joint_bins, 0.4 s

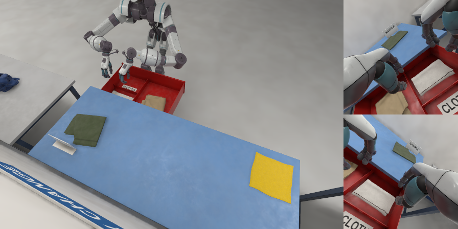R joints 92 41 -58 116 40 -88 57, 755 -108 904, 4 1 -100, 100 5 4, 34, tips 21 31 153, 30 85 155, 6 85 155. L joints 89 37 -54 114 40 -86 48, 759 73 903, 4 -1 -100, -98 20 -4, 34, tips 22 -31 153, 30 -85 155, 6 -85 155. Torso joints 362. Base. Camera 1646 872 2011, -50 -20 -84, -35 94 -2

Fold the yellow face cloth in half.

134 125 130 127 133 122 125 72 128 128 128 128 128 128 128 128 128 133 128 130 127 134 122 128 73 128 128 128 128 128 128 128 128 128 128 128 128 128
